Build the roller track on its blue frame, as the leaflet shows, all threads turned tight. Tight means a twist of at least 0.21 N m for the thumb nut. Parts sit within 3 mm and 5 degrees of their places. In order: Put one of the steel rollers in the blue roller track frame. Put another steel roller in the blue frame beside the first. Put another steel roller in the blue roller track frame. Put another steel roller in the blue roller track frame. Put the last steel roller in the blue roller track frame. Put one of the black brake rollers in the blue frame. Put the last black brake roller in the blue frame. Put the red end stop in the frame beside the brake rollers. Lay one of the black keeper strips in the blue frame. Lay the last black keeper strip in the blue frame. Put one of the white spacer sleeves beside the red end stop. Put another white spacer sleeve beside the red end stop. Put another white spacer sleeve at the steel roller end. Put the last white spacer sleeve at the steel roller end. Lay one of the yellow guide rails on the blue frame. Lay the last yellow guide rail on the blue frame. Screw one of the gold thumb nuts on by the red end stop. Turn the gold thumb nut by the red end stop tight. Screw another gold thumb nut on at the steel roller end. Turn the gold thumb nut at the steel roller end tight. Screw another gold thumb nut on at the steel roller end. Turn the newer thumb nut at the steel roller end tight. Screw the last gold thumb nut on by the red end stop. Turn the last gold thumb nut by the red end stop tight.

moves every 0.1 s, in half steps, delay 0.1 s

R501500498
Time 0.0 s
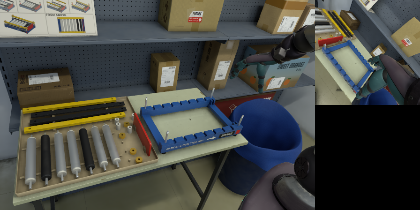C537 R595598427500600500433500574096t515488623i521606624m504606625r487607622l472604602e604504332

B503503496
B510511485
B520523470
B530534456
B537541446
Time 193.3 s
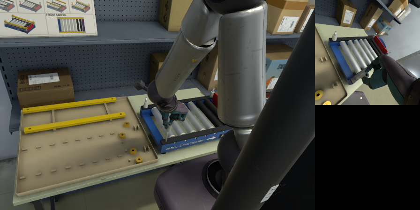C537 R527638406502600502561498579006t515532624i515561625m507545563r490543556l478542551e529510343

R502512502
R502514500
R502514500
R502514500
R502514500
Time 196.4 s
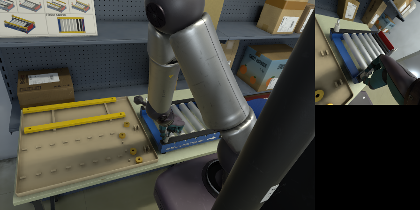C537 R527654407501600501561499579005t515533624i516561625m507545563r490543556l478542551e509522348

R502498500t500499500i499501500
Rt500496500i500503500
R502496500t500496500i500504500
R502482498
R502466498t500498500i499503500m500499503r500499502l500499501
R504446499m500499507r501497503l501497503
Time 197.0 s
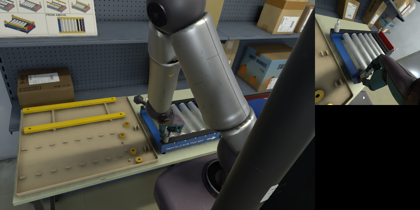C537 R527653407501600501561499579012t515528624i516565625m507545563r490543556l478542551e510521348

R502438500t500498500i499503500m500498507r500498506l501498506
R489448504500496500500i500502500m500500503r500499504l501499504
R470468510500490498500m500499504l500500502
R439492517501480494500m500500502r500501504l500500502
R409508527499470492500
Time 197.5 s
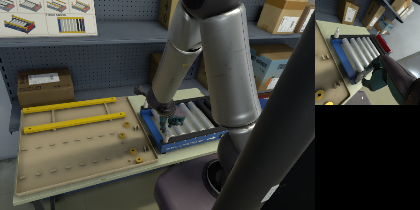C537 R526644407501600501560499580014t515526624i515568625m507543569r490541561l478540556e522513346

R386518533500464490500m499500502e441534513
R371524537500458490500r500500502l500500502e435540516
R364528540500456490500r500499501e433546518
R362530540500456490500m500501502e436548523
R362530542500456490500e440550525
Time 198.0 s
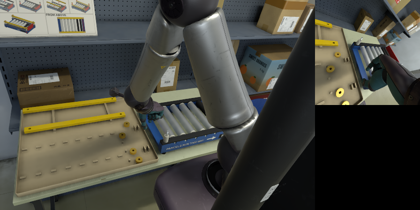C537 R505647414508600501540496592014t515526624i515569625m506542573r490541566l478540559e513519349

R362530542500456490500l501499501e443552528
R361530540500454490500e445554530
R361530540500454490500e449556533
R361530540500456490500e452558535
R362532540500456490500e456562540
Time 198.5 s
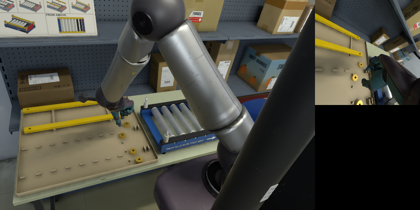C537 R478653422515599504511495599015t515526624i515569625m506543574r490540566l479539560e502529354

R362532540500456490500e457566542
R364532540500456490500
R364532540499456492500
R369532539499456492500
R385530535501462492500
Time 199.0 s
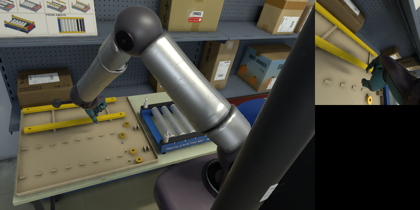C537 R452659430521597508481496598015t515526624i515569625m506543574r490540566l479539560e494541363

R407526528501468494500
R436522519
R464518511500488500500
hold
hold
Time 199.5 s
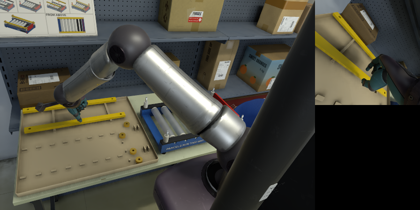C537 R434665435523597512463497593015t515526624i515569625m506543574r490540566l479539560e490553370

hold
hold
hold
R500510500e491514495
R500524502500498500500
R500534502
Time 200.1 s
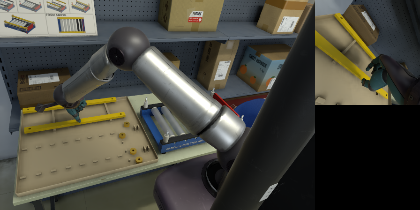C537 R433666435523597512462497592015t515526624i515569625m506543574r490540566l479539560e489554371

R502534502
R502526500
Rt500504500i500495500
R502504498
R502498498i500495500
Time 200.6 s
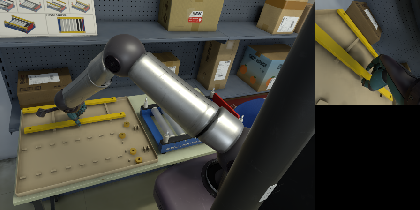C537 R433671436523597512461497592015t515526624i515569625m506543574r490540566l479539560e487558371

Rt501499500i500499500
Rt501506499i501492498m500500499r500500499l500500499
Rt501514496i502485495m500500497r500500497l501500497
Rt502520494i503481493
Rm500500497r500500497
Rt502519494i503482494m500500497r500500497l501500497
Rm500500497
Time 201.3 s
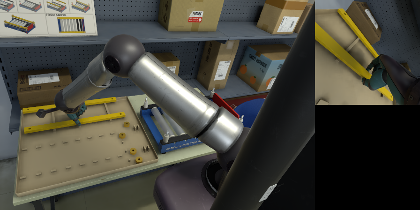C537 R433672436523597512461497592009t515529624i515563625m506543571r490540563l479539557e487558370

Rm500500497r500500497
R502494500m500500497r500500497l500500498
R502478498
R502456498m500500497r500501497l500501498
R506422501
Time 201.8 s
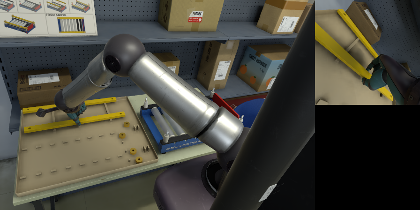C537 R433670436523597512461497592009t515529624i515564625m506543566r490540559l479539553e488558371

R512392502e537430495
R531372511m500501498r499501499l500501499e552412494
R554366516
R585376529
R608394537m500501499r500502499l500501499
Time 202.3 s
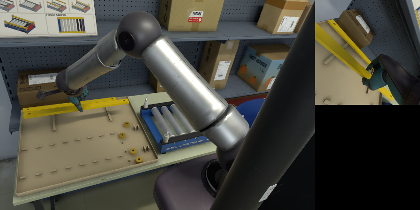C537 R438650437522597513461497592010t515529624i515564625m507544563r490541557l479541551e495545370

R625416543
R635434545e581428500
R642448548e575438499
R648458549
R650468551
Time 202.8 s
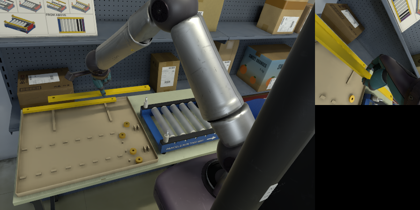C537 R461636446522597513461497592010t515529624i515564625m507545563r490543556l478542551e511528370

R652478551
R652484551
R652490551e559478511
R652494551
R652498551
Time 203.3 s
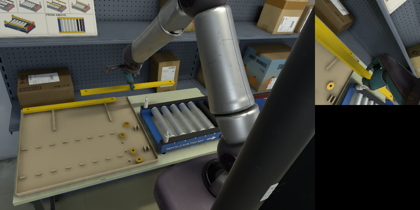C537 R487632455522597512461497592010t515529624i515564625m507545563r490543556l478542551e525521372

R652500551
R654504552
R654506552
R652510551
R652514551
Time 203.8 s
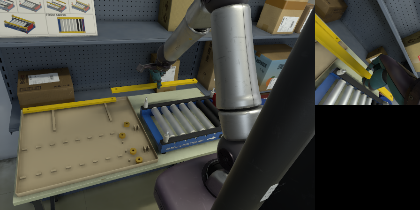C537 R518633467522597512461497592010t515529624i515564625m507545562r490543556l478542551e537519377

R648516551
R637516547
R619518540
R589522530
R556528517
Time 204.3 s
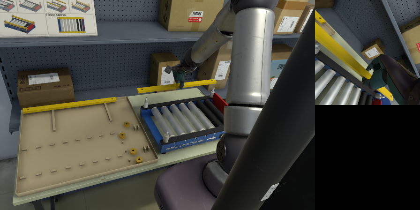C537 R544637476522597512461498592010t515529624i515564625m507545562r490543556l478542551e557521386

R527528508
R512526502
hold
R502508498
hold
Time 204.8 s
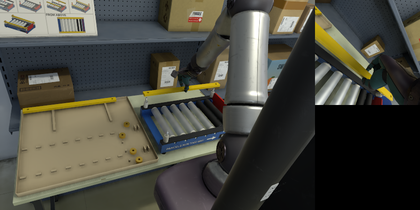C537 R550642478522597512461497592010t515529624i515564625m507545562r490543556l478542551e557525390

hold
hold
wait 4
R498498498
hold
hold
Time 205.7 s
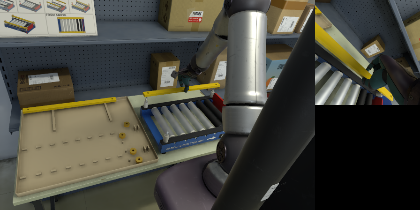C537 R550642478522597512461497592010t515529624i515564625m507545562r490543556l478542551e555525390

hold
R497506495502500500500t501519494e461506502
R495510495504500501500e435510502
R493508495e435510502
R496502497504500501500e457506502
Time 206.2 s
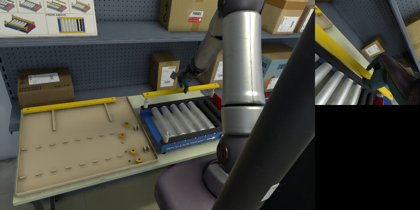C537 R549643477522597513461497592010t515529624i515564625m507545562r490543556l478542551e551525390

Re482502501
hold
hold
hold
hold
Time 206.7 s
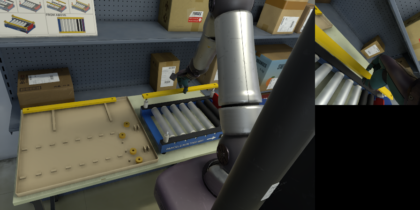C537 R549643478522597514461495592010t514529624i515564625m507545562r490543556l478542551e546526390

R500498500500502500500
hold
R500498500502504502500
hold
hold
R502498498500500500500
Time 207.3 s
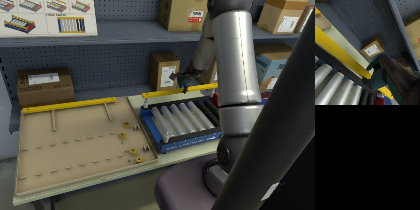C537 R548643478521597514462495592010t514529624i515564625m507545562r490543556l478542551e545526390

hold
hold
hold
R500498498
R500502498
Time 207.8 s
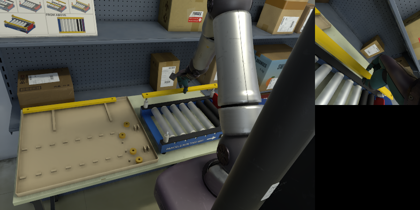C537 R549643478522597514462495592010t514529624i515564625m507545562r490543556l478542551e545526390

R500506498502500500500
R500510498
R500512498502500498500
R502512498
R502510498
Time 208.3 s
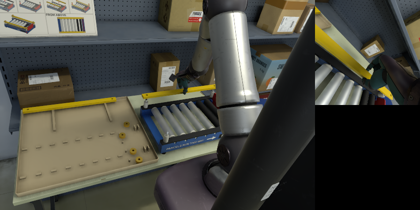C537 R548645478522597515462494592010t514529624i515564625m507545562r490543556l478542551e542527391

hold
hold
R500500498
hold
hold
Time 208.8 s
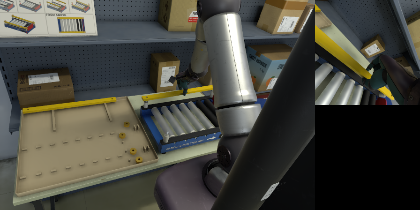C537 R549646478522596515462494592010t514529624i515564625m507545562r490543556l478542551e539529391

R500500498
R500500498497500504500
hold
hold
R502498498500500502500
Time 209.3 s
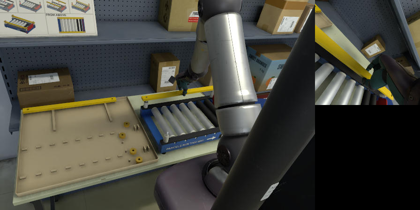C537 R548647478521597514462495592010t514529624i515564625m507545562r490543556l478542551e541529392

hold
hold
hold
R502500498
R502504500
R500508500
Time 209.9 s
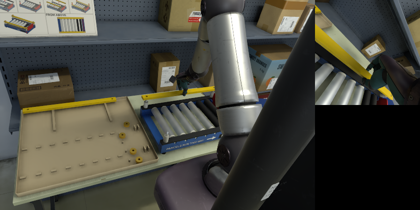C537 R549647478520597514462494592010t514529624i515564625m507545562r490543556l478542551e542529392

R500510498
R501512496
R501512496
R503516496
R500498498
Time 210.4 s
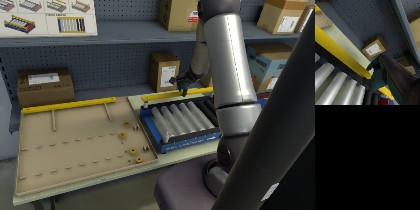C537 R549648478520597515462494592010t514530624i515564625m507545562r490543556l478542551e540530393

hold
hold
Rt504519494
hold
hold
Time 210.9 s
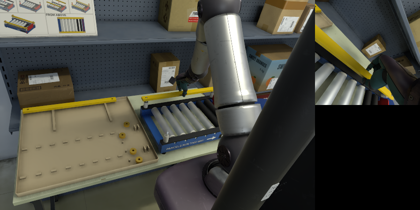C537 R548648478521597514462494593010t514530624i515564625m507545562r490543556l478542551e540530393

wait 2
R503500496
hold
R503502496
hold
R500502498
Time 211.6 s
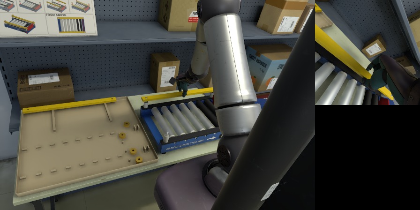C537 R549649478520597514462494592010t515530624i515564625m507545562r490543556l478542551e540530393

R500504498
R500506500
R500508500
R500508502
R500508500
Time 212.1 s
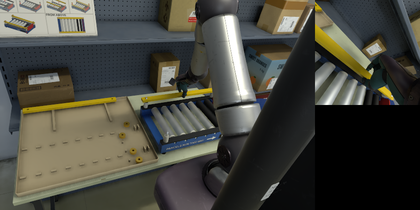C537 R549650478521597514462494592010t515530624i515564625m507545562r490543556l478542551e539531393

R500508500
R500506498
hold
hold
hold
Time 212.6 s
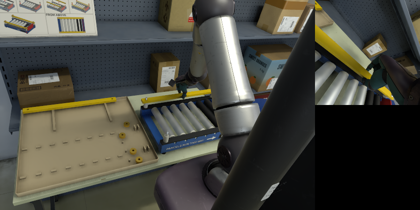C537 R549651478521597514462494592010t515530624i515564625m507545562r490543556l478542551e538532394

Rt502514496i502487496
Rt500504499i500496499
Rt500499500i500501500
R500498498t500497500i500503500
R502484498t500497500i500503500
R500466498t501500500i501500500
R494448497i500499500m500499502r500499501l500499501
R480442497t501501500i500499500m500499505r500499502
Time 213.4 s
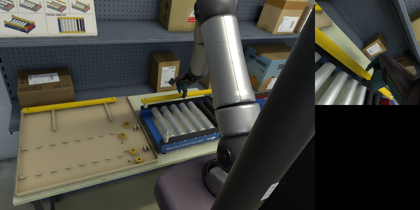C537 R548649478520597514462494592014t515527624i516567625m507545563r490543556l478542551e539531393

R451450493i499500500m500499506r500498506l500499504
R419466490t500499500m500500504r500499504l501499503
R387482487i500501500m500498505r500497504l501499506
R367496486500500498500m500498504r500498503
R357504484m500499504r500499503l500499504
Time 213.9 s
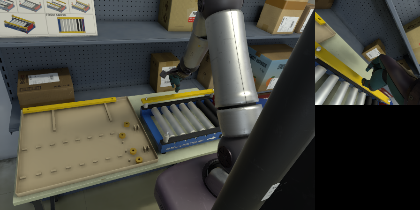C537 R536642476520597514462494592013t515527624i515567625m507543570r490540562l479540556e539526387

R355512484r500500502l500500502
R353516482
R353520484500500500500m500501501r500501501e416534479
R355522482m500501501r500501501e422536482
R355524484m500501501r500501501e427540485
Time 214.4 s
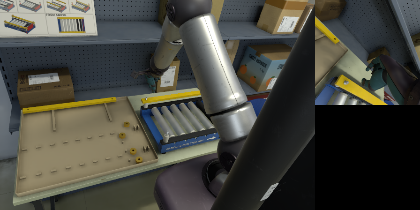C537 R508644474521597514462495593014t515527624i515568625m507543573r490540565l478539559e521530382

R355524482m500501501r500500501e431544488
R355526482r500500501e436548492
R355526484498500500500e440552495
R355528484e444556498
R355530484
